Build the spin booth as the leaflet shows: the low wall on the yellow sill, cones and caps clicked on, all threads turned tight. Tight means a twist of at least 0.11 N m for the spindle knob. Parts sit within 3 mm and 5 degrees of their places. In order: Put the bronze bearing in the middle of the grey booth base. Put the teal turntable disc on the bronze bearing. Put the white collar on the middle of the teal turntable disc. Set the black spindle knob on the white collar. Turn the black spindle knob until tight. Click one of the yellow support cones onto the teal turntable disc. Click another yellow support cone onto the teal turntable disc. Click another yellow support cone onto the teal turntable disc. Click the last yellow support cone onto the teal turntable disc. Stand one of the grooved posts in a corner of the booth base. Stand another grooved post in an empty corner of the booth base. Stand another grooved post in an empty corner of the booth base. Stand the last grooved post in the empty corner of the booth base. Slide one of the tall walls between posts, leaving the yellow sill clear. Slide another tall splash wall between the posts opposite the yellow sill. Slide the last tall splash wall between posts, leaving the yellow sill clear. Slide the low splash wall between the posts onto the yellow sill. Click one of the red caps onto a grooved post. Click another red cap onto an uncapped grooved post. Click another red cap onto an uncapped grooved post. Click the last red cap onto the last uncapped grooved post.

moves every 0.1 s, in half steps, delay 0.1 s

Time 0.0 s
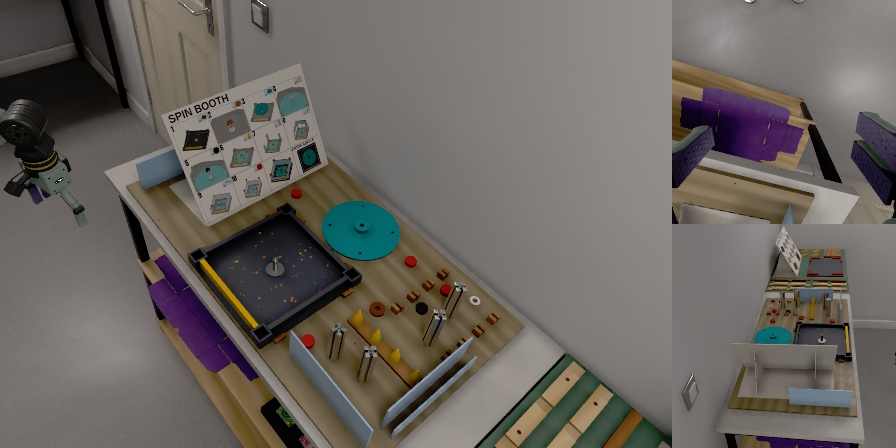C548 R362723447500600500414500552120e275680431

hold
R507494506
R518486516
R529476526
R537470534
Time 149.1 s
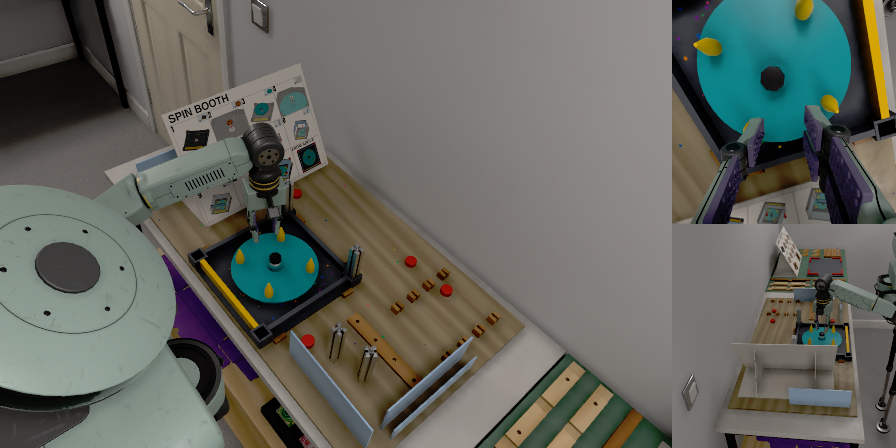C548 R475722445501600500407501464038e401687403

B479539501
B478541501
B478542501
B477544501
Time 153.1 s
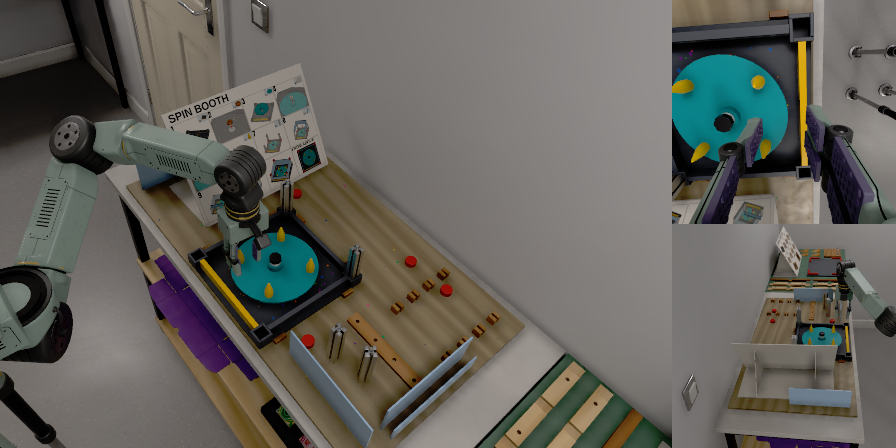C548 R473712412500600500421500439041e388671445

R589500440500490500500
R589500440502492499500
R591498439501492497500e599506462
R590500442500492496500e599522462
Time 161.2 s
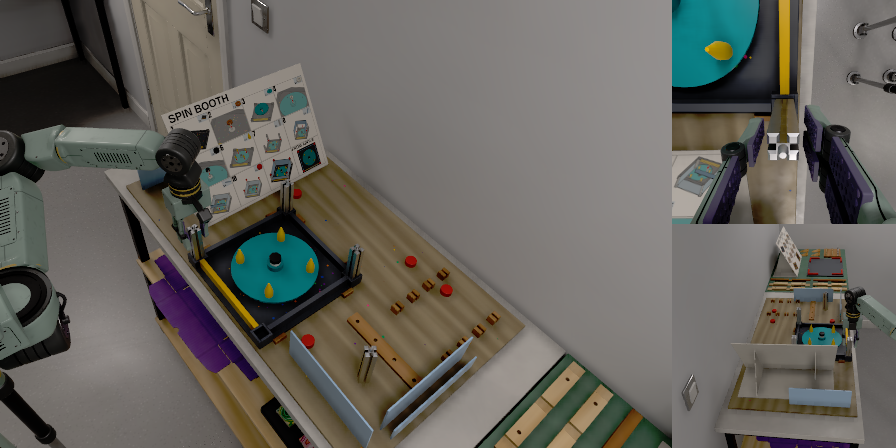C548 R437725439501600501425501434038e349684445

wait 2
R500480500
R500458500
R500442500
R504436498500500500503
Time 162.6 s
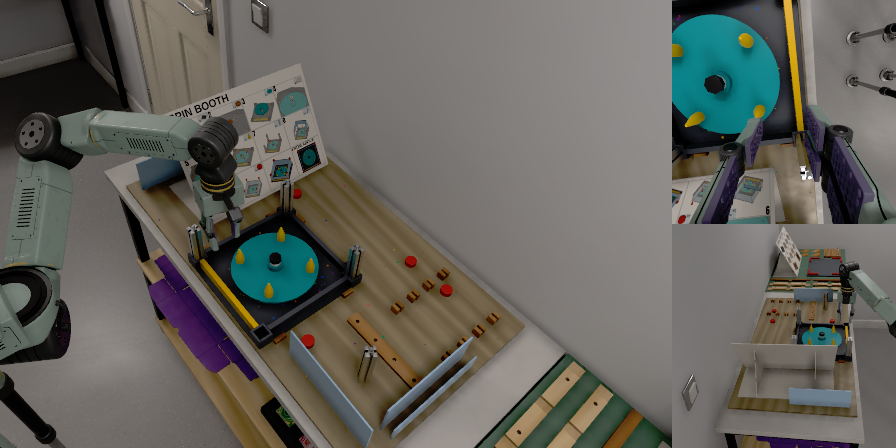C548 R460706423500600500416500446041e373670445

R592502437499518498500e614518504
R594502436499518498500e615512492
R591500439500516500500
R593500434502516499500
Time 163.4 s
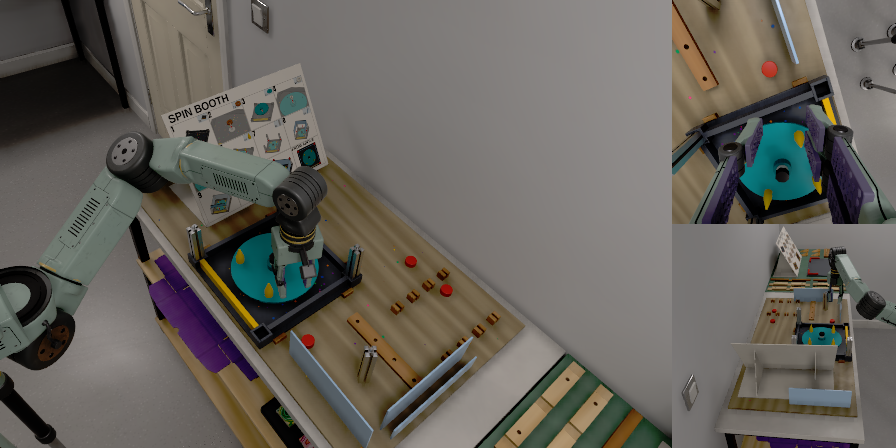C548 R499706396499600500405499468041e419670435

R592500437501516497500
R595500438499518498500
R593502439499518498500
R591504439501516497500
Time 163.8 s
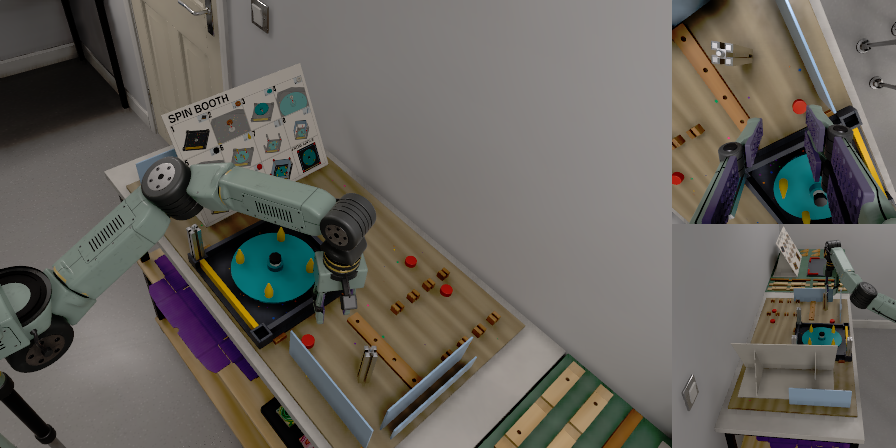C548 R519706382499600499402499481041e438671421

R581508446501514497500
R567516455501512497500
R545522473501508497500
R524524489501506497500
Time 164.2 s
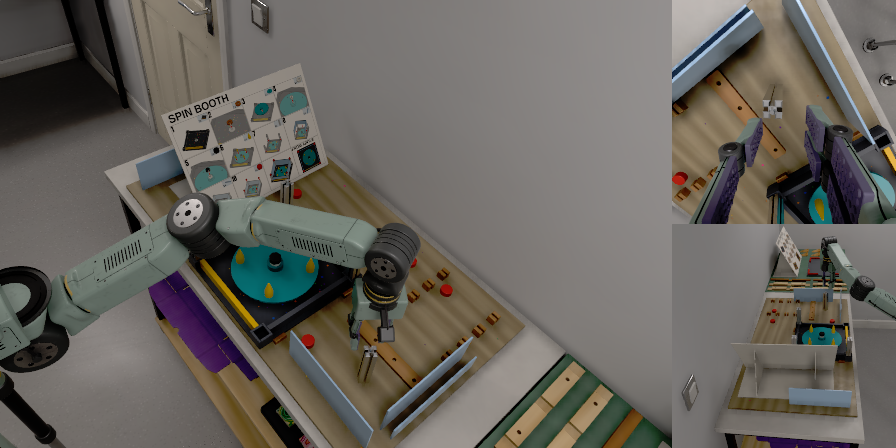C548 R534709370499600500400499490041e454675402

R510518498
R503506501499500498500
hold
hold
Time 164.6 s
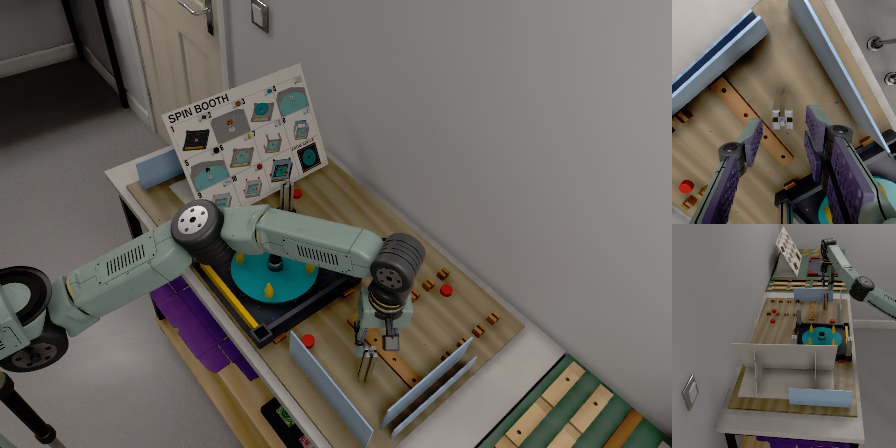C548 R536711370500600500400500492041e456677400

hold
hold
R501520506
R502540510500502500500
R503560507
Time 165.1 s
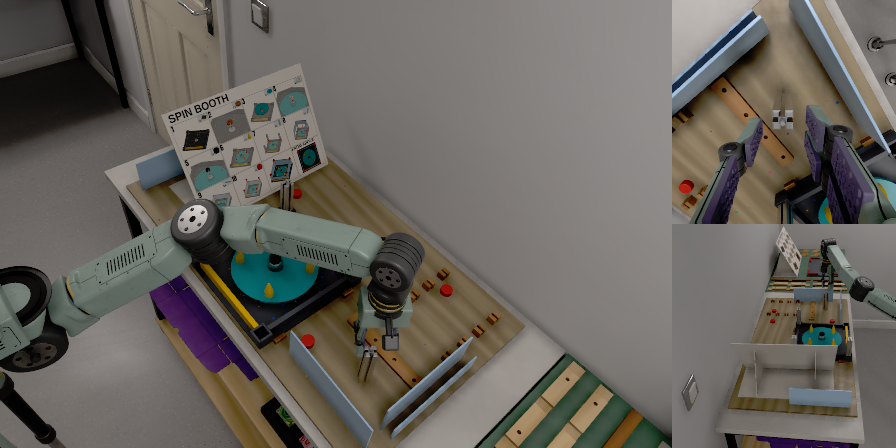C548 R536713370500600500400500492041e455677401

R501564502
R500552500
R500536500
R500518500
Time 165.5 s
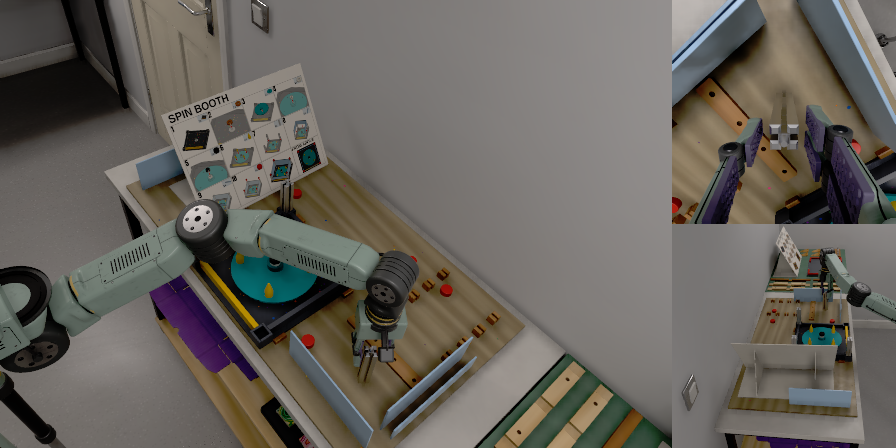C548 R537725371500600500400500493041e455683406

hold
R500500500
hold
R500500500500500500471
hold
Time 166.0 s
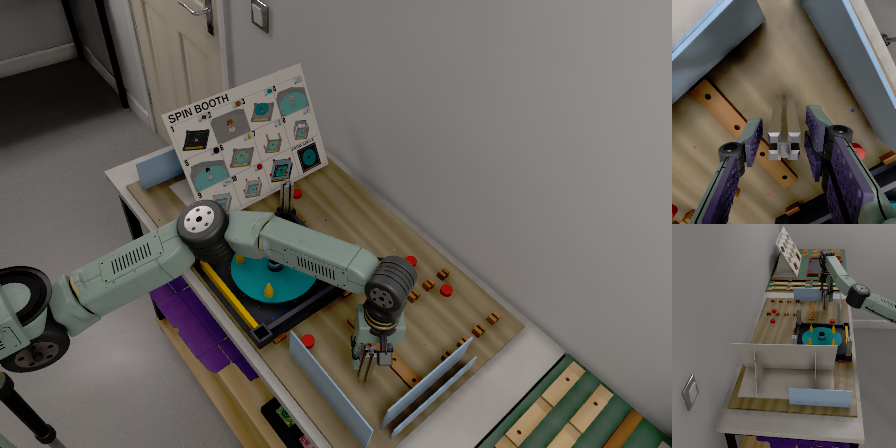C548 R537727371500600500400500493041e455684407

hold
hold
hold
hold
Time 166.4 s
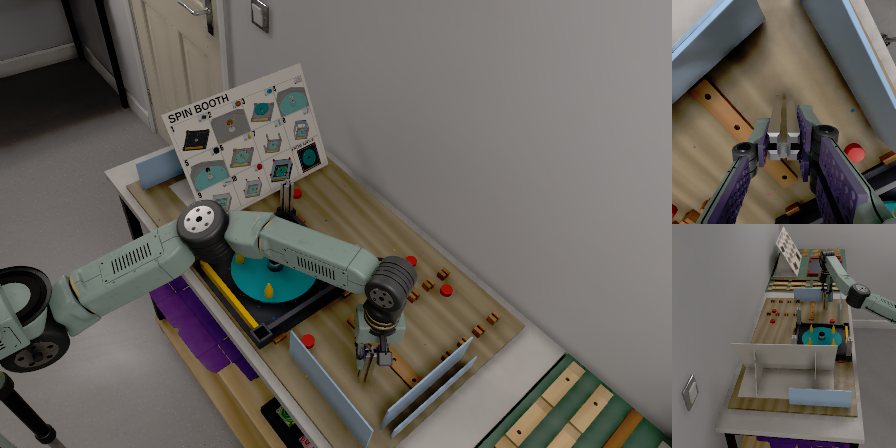C548 R537727371500600500400500493024e455684407

hold
hold
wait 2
R500488500
R499476503
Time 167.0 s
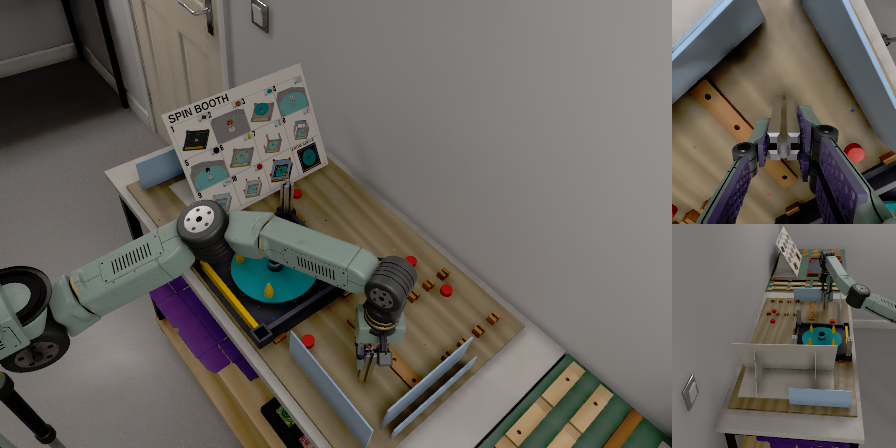C548 R537727371500600500400500493023e455684407

R491472510500496500500
R479478522500490500500
R464480542500484500500
R449480558500478500500
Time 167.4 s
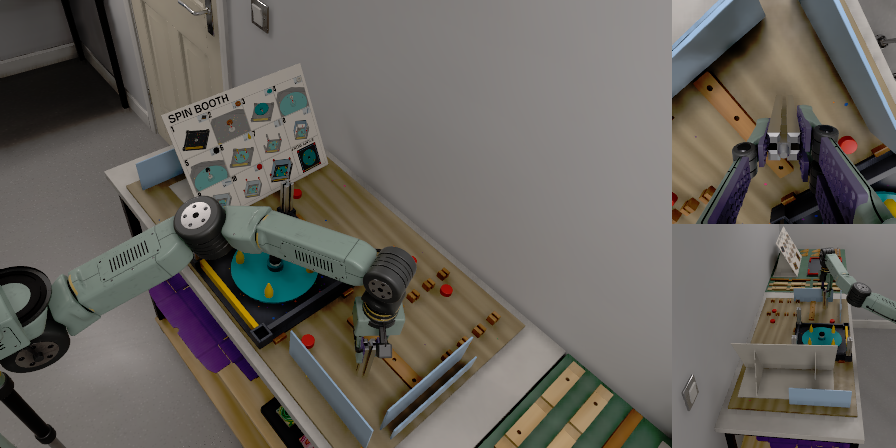C548 R535723373500600500401500489023e454681408

R435480566500474500500
R428482565498474501500
R419478558499472503500
R411478546499470503500
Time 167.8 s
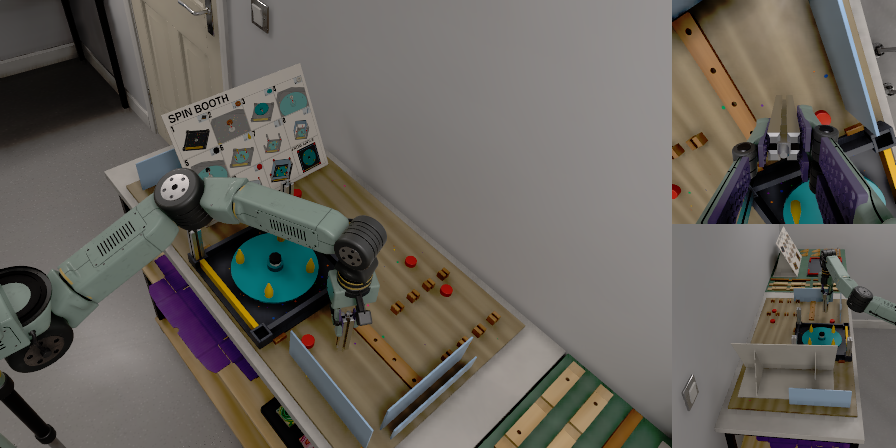C548 R522719387501600500404501472023e441677423

R406478529501470502500
R404478510501472502500e426492546
R401480494498472501500e431498542
R406484485498472501500
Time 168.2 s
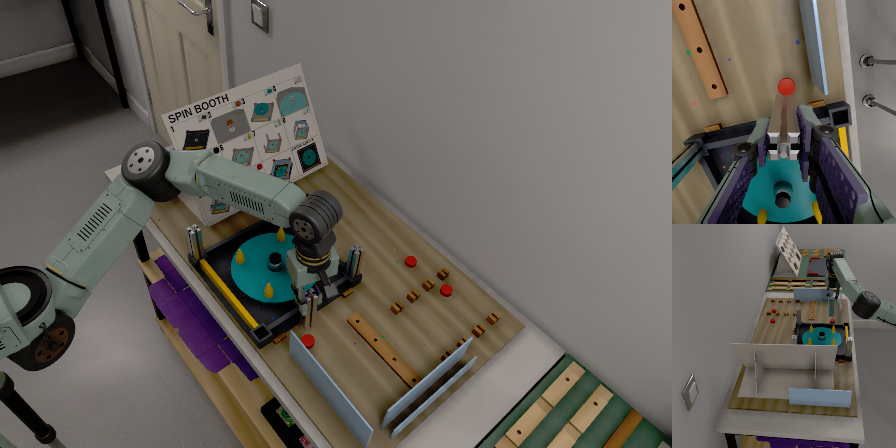C548 R502714393501600500412501452023e424673434

R413492482499474503500
R429502484499480503500
R455512487499486503500
R477518493499492503500
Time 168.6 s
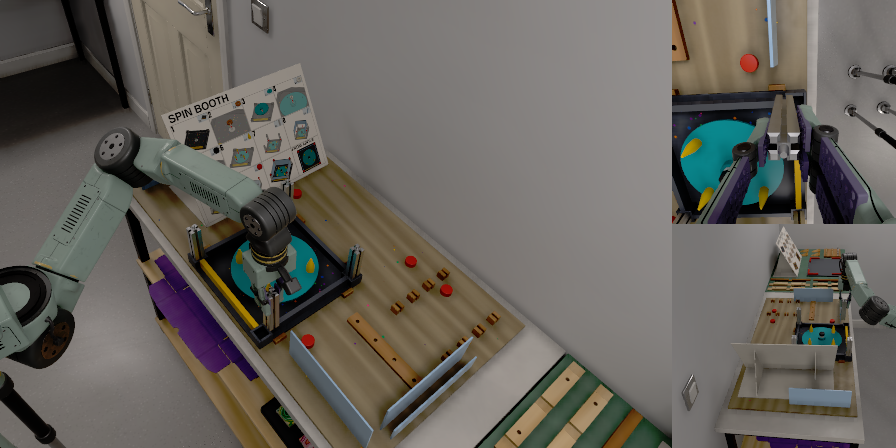C548 R484713391502600500423501437023e410671440

R492512497
hold
hold
hold
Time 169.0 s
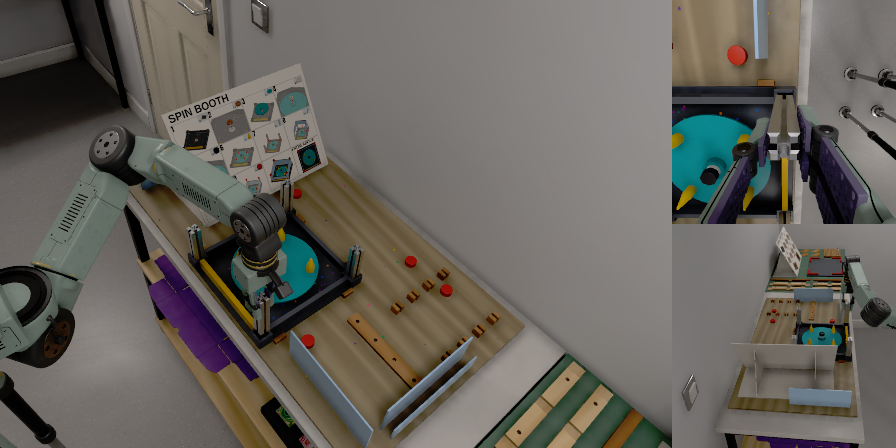C548 R481715390500600500425500434023e408671441

R499510498
R497520499
R498522501
R498516501
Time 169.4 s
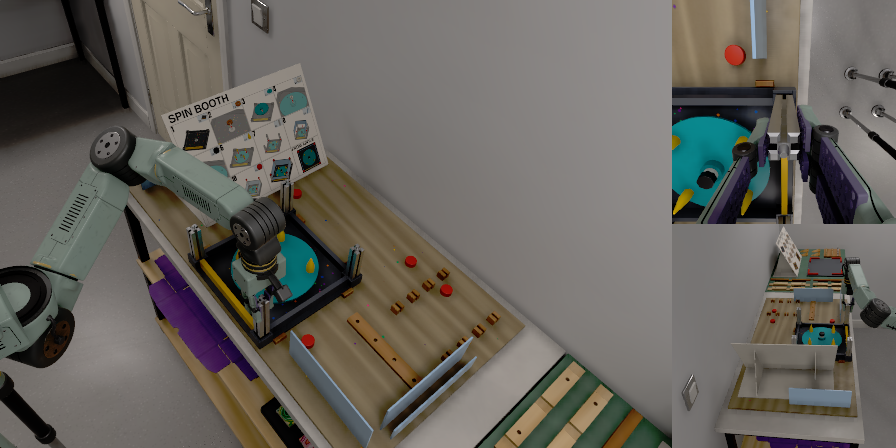C548 R481718390500600500425500434023e408672441

R498514501
R500516500
R500516500
R500518500
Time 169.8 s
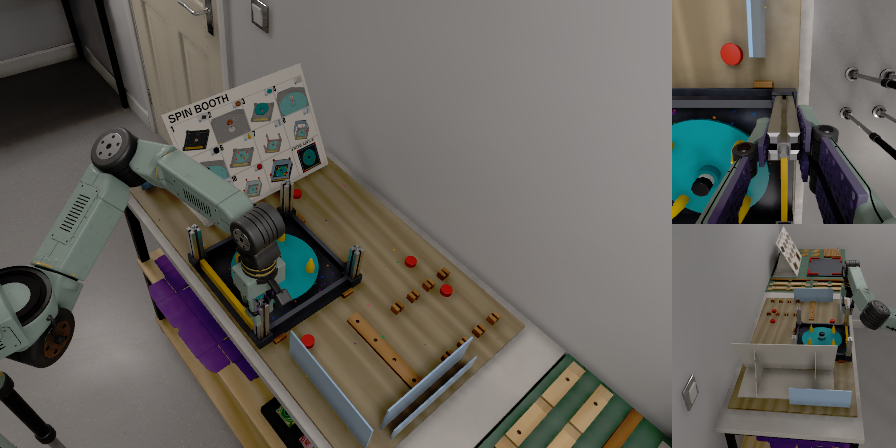C548 R481722390500600500425500434023e408674442

R500518500
R500516500
R500508500
hold
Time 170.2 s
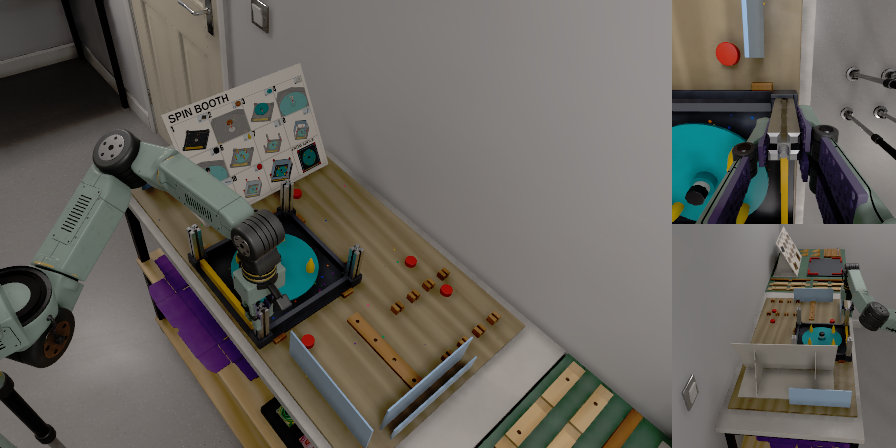C548 R481725390500600500425500434023e408675443

hold
R500502500500500500514
hold
hold
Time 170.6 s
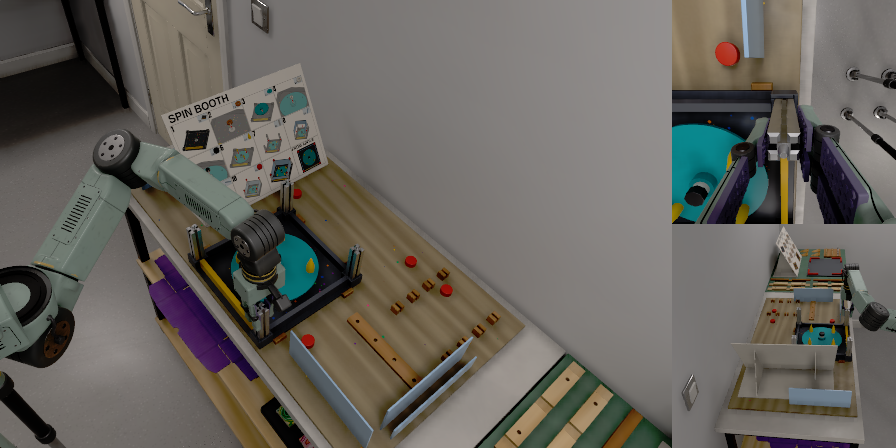C548 R481725390500600500425500434028e408676443

hold
hold
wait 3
R500480500
R500458500
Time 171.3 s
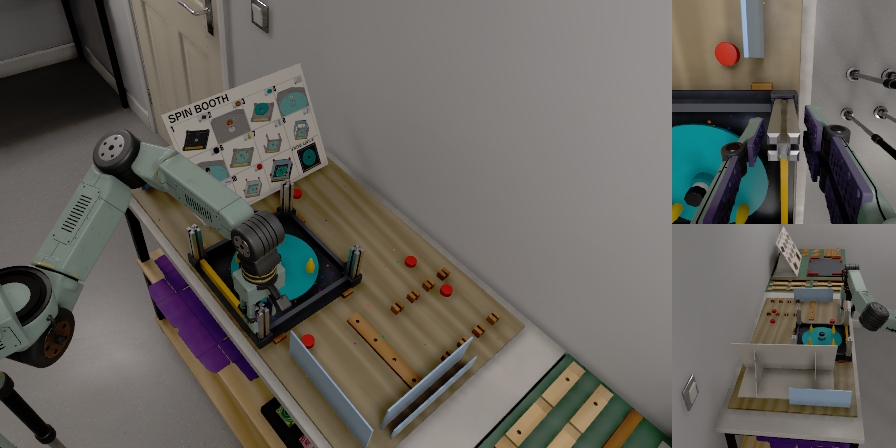C548 R481725390500600500425500434038e408676443

R499444498
R498444501
R493456508500498500500
R481472517500492500483
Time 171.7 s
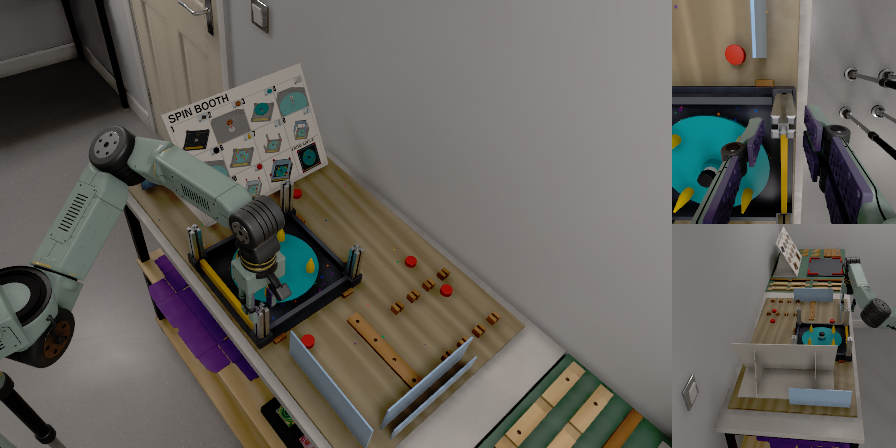C548 R481715390501600500425500434038e408671441

R461486535500486500500
R442492552500480500500
R430494564500474500500
R422494570501472502500
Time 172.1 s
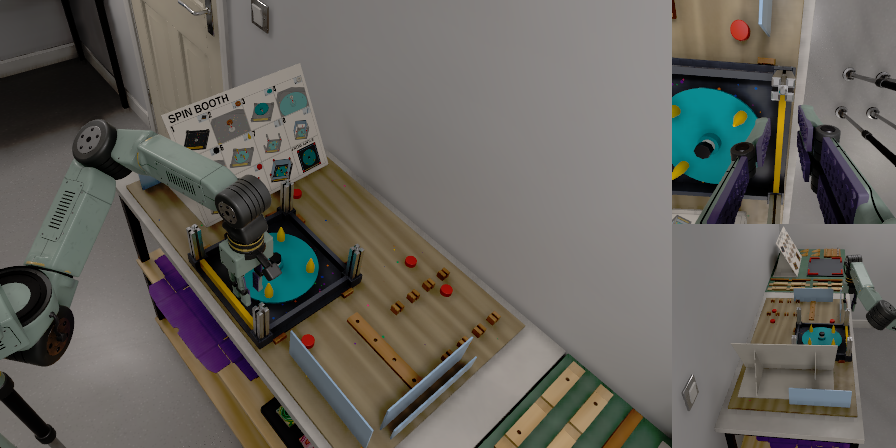C548 R473711397501600500432501427022e398670443

R420494571501472502500
R419494573501472502500
R420492575500470500500
R418492576501470502500
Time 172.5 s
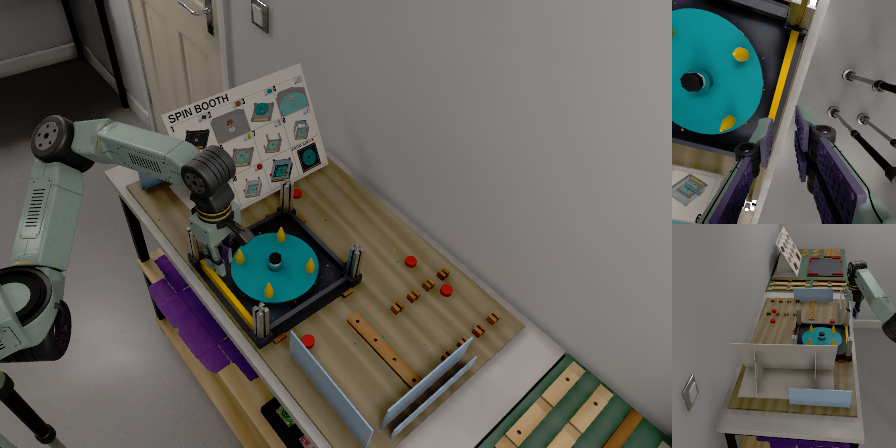C548 R457710412501600500448501415021e376673446

R417494574499472503500
R417494574499472503500
R419494573501470502500
R422494574501470502500e416500465
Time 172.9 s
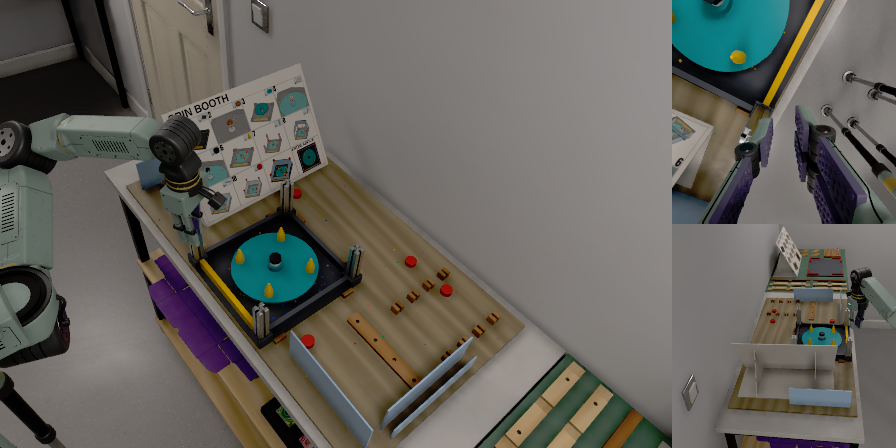C548 R439708428501600500468500405021e355678445

R422496576501472502500e416488454
R422496574501472502500e429496459
R421496577501470502500e440508468
R423498578501472502500e445496461
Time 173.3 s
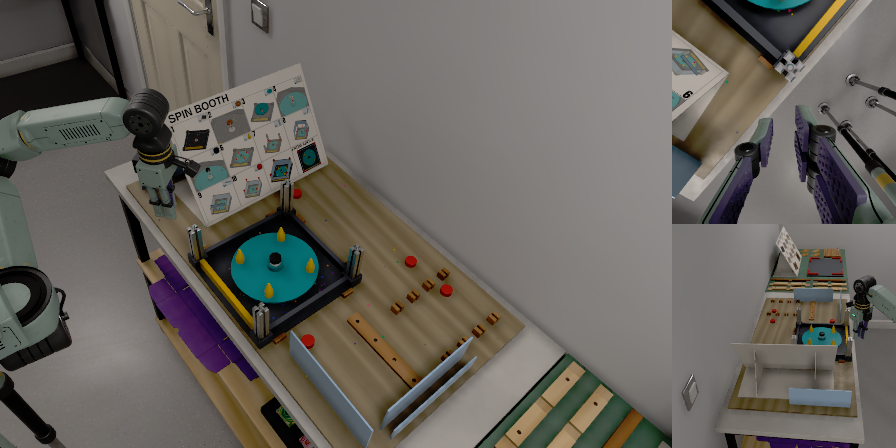C548 R422707445501600500489500401021e338678437

R425500577501472502500e451482454
R425500577500472500500e462490464
R422500581500470500500
R426500579503472501500
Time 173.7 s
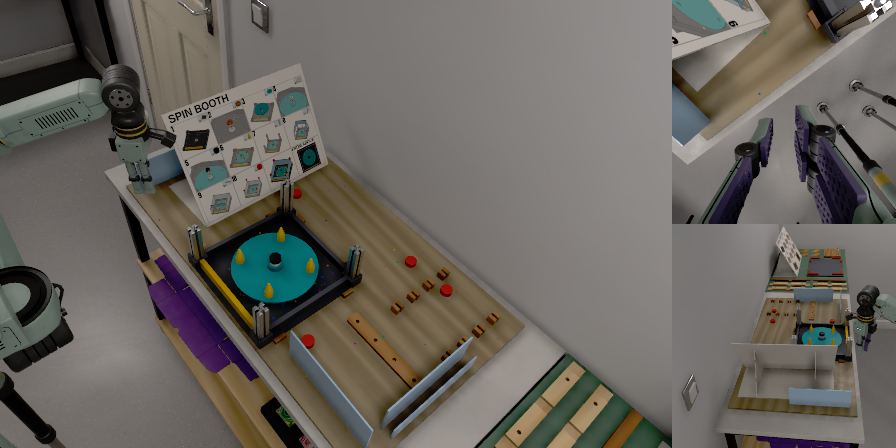C548 R406707462501600500510500401021e327677429

R430500584503472501500
R438502587501472502500
R456508592501472502500
R481512594503472501500
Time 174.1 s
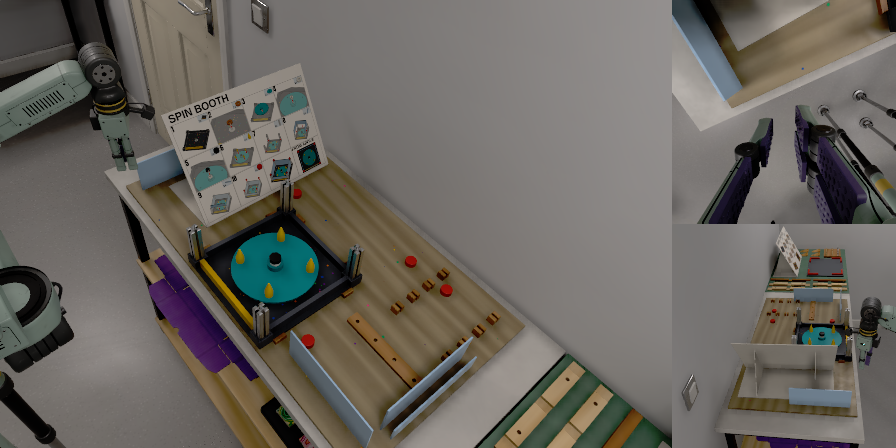C548 R390707480501600499531499405021e324678427

R514516595503472501500
R543520590503474501500
R564524583503474501500
R574526577503472501500
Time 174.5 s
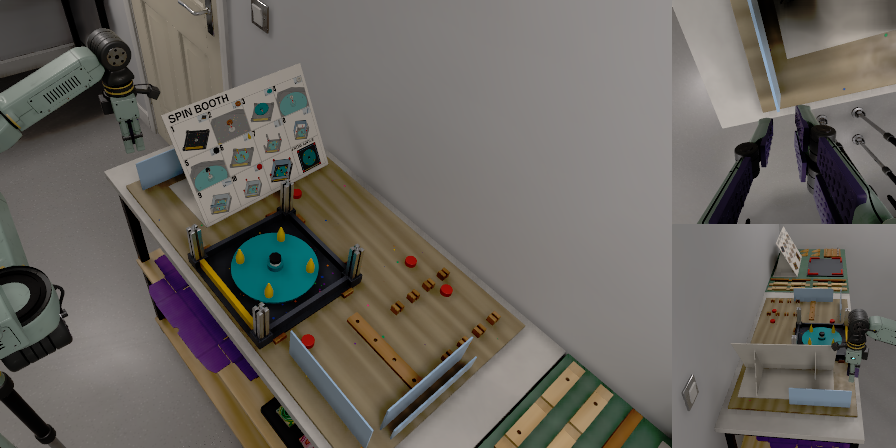C548 R391710499500600499550499413021e335679436

R568530564503476501500
R559534553503480501500
R540532535503486501500
R523528516
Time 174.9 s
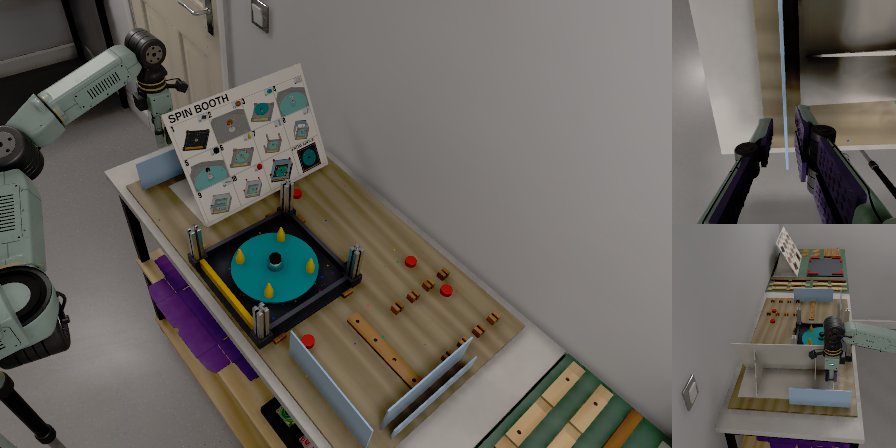C548 R404716513500600499565499424021e352681445

R511518504504498498500
hold
hold
R503498501500500500500
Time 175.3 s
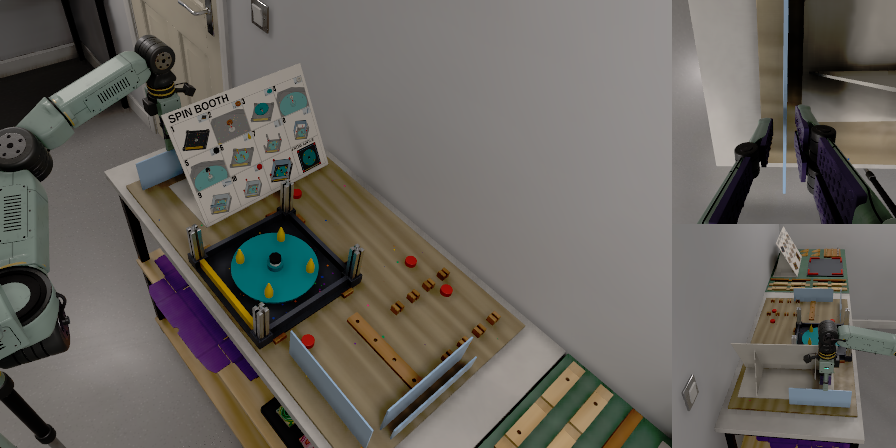C548 R407720515500600500567500426021e353683446

hold
hold
R502514499
R502530499
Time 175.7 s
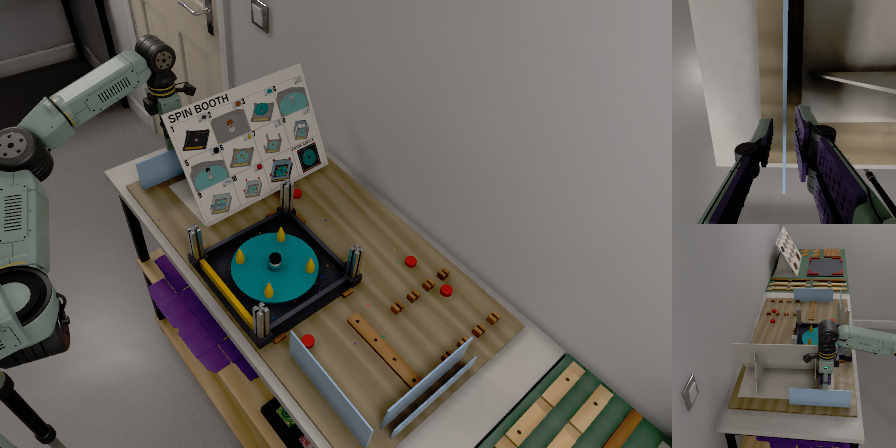C548 R407720515500600500567500426021e353683446

R500544500
R500546500
R500538500
R500524500
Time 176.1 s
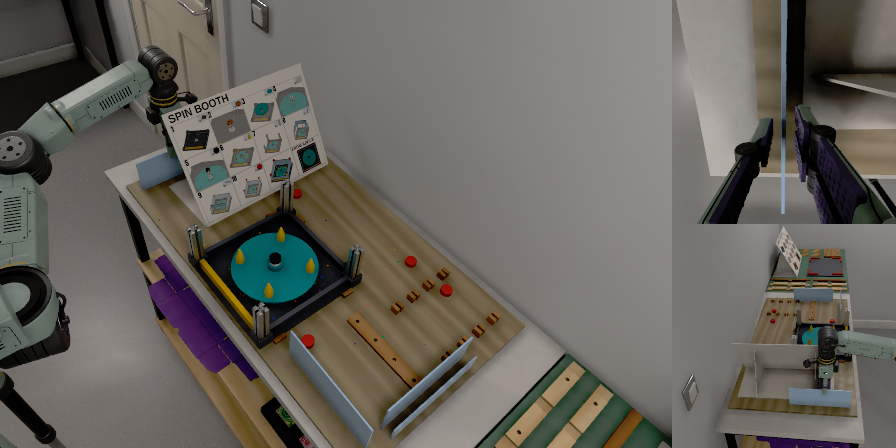C548 R408728515500600500567500426021e351686447

R500512500
hold
hold
hold
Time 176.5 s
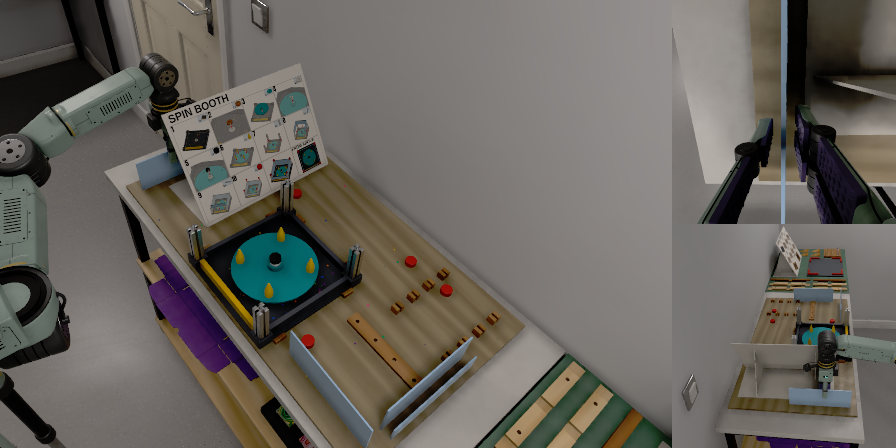C548 R408731515500600500567500426021e350688447

R500500500500500500479
hold
hold
hold
hold
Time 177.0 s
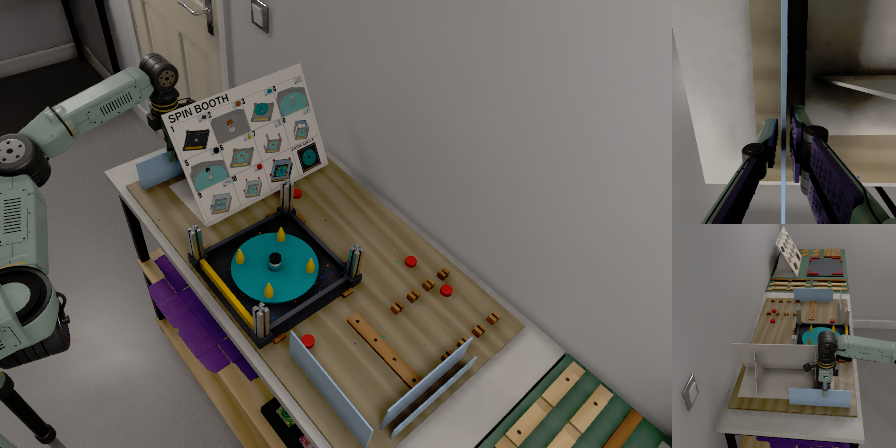C548 R408731515500600500567500426007e350688447

hold
hold
hold
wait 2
R500486500
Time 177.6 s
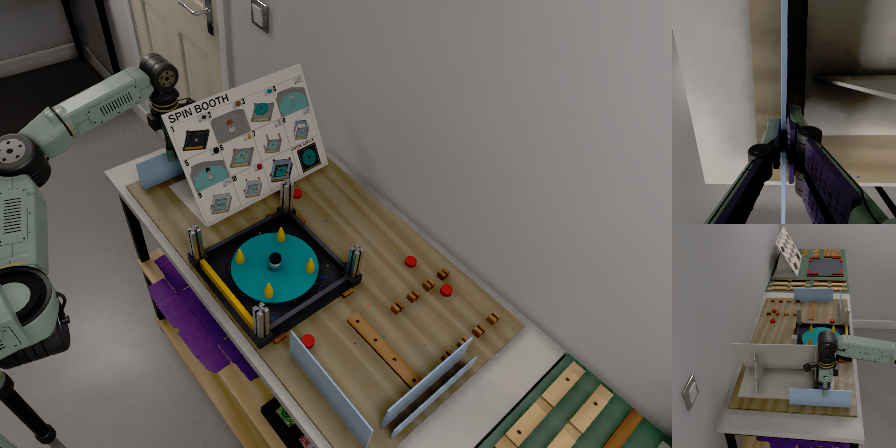C548 R408732515500600500567500426003e350688447

R497472499
R487468486
R472474471
R450474452
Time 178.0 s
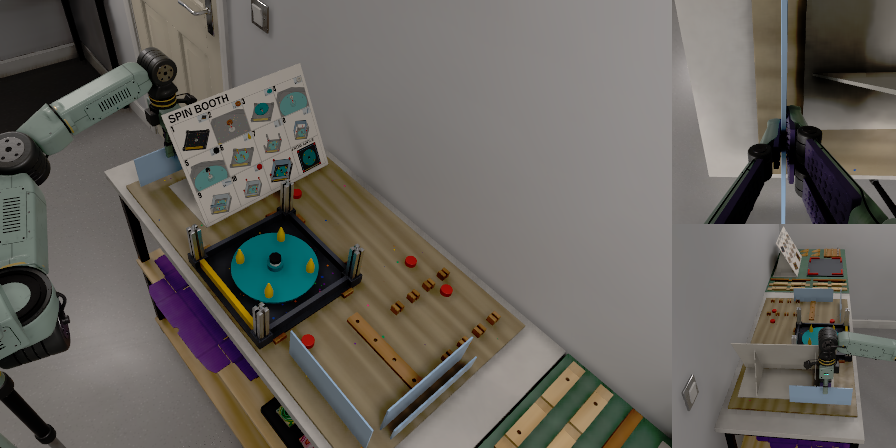C548 R407727514500600500567500426003e350686446

R435470437
R426468428
R423468425
R424468424
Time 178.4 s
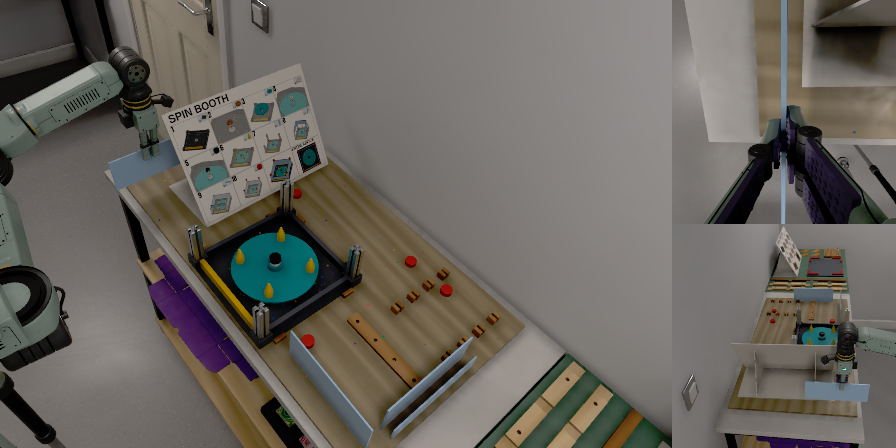C548 R394721502500600502567501426003e334683437

R427466421
R441464412
R460462406
R490462404
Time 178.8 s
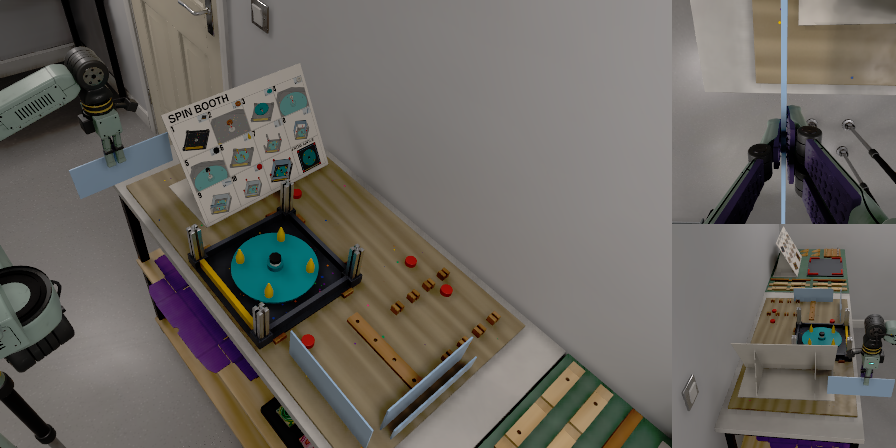C548 R379714485500600501567501426003e318680422

R519462401e481492467
R546464407e497496493
R563468415e510492509
R573470419e521490521
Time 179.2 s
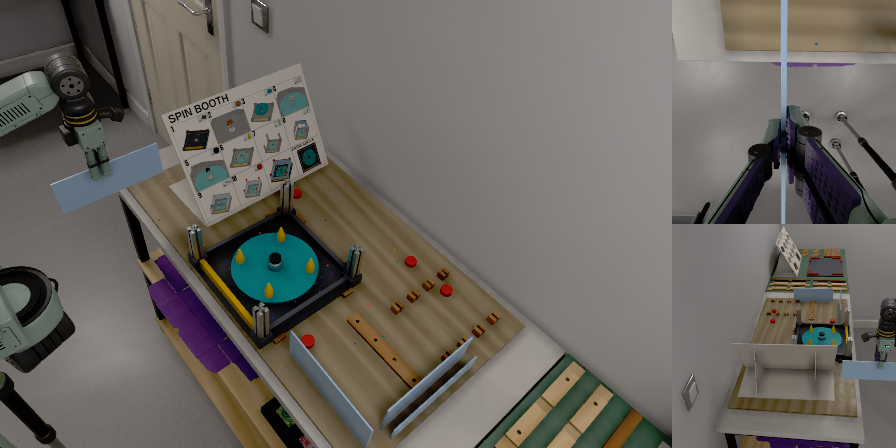C548 R381706465500600502567501426003e313678414

R578472419497502499500e530494533
R580472425e540498546
R586472429e553496555
R594476445e570496567
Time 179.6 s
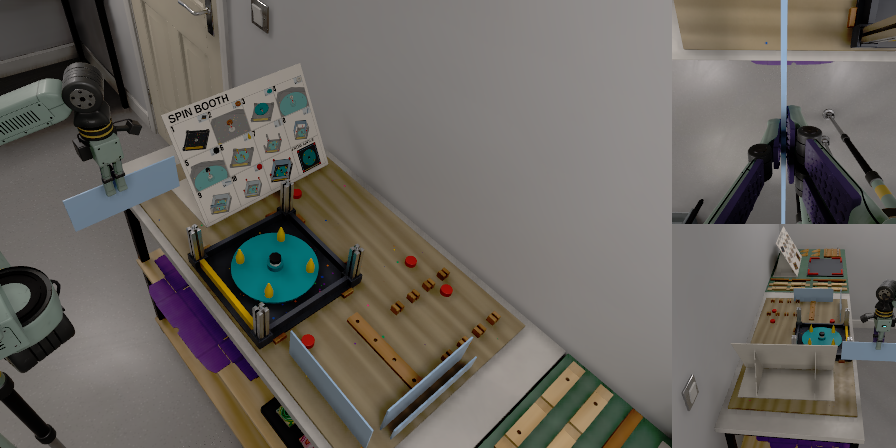C548 R397700447500600501566501425003e319676420

R604478462e589496576
R607484489e600494571
R610488512e601484554
R609494532e597478540
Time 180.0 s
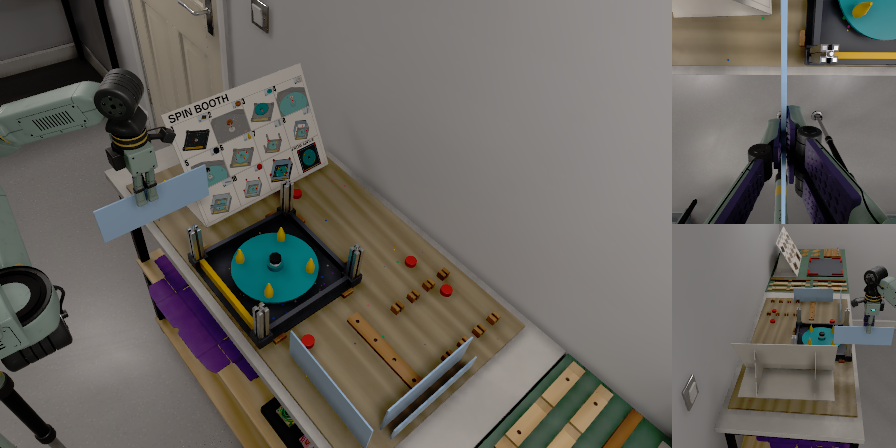C548 R418695439499600500566500425003e337674434

R602498546
R598498553
R596500553
R587500549
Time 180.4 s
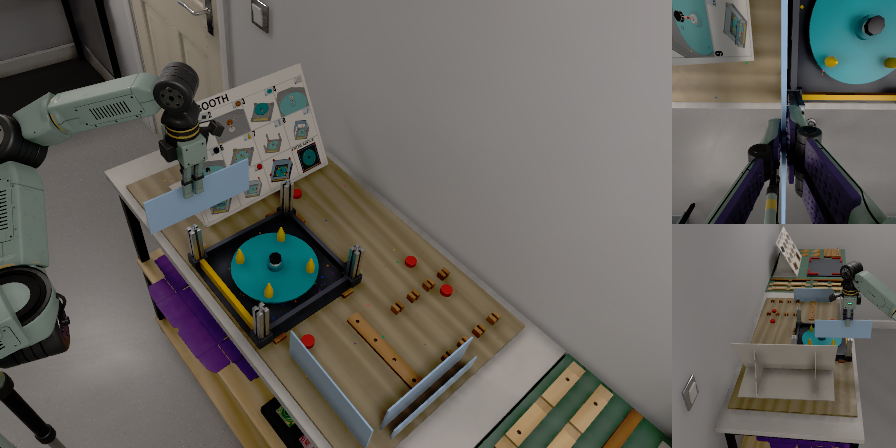C548 R440695448499600499566500425003e358670442

R577500545
R555500535
R534500522
R516498512
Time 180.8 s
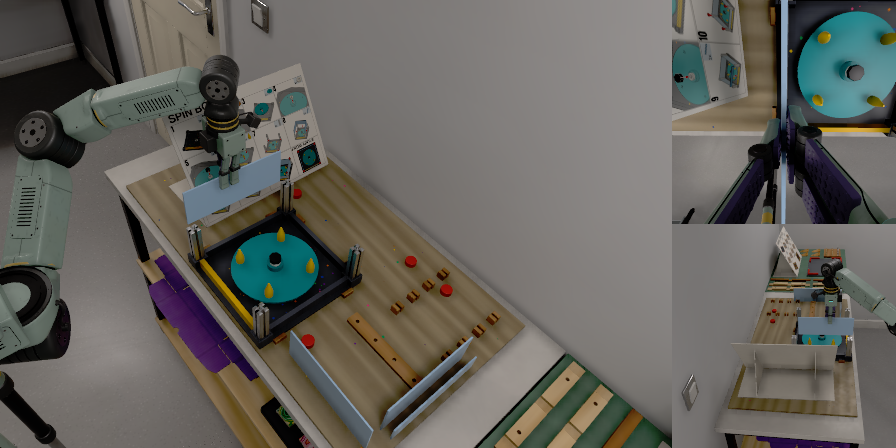C548 R456695456499600499566500425003e374669444

hold
hold
R500500500
R500502500
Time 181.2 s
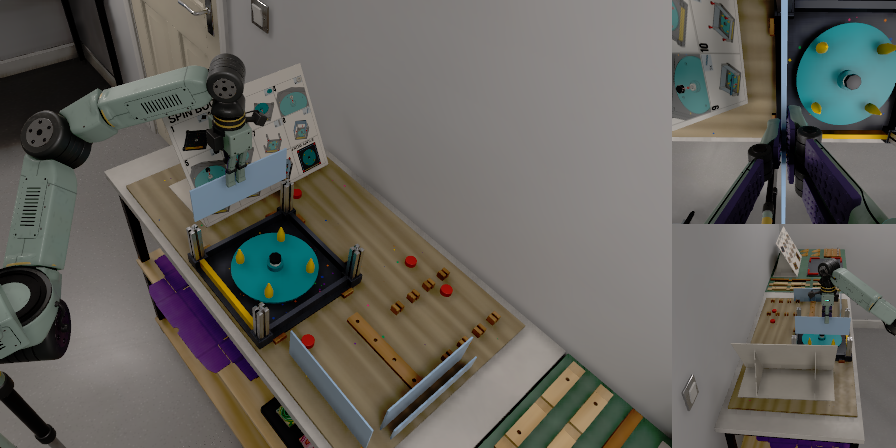C548 R458695458500600500566500425003e376668444

R500514500
R499524503
R499524503
R500518500
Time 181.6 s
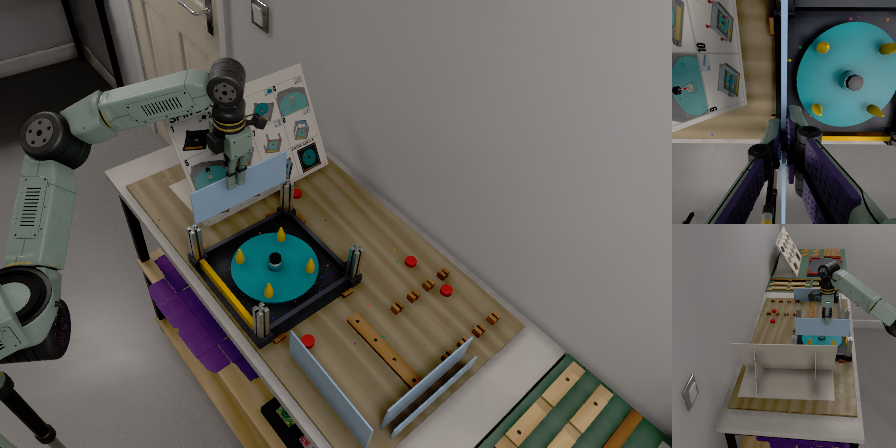C548 R458697458500600500566500425003e375670445

R500516500
R500516500
R500518500
R500524500
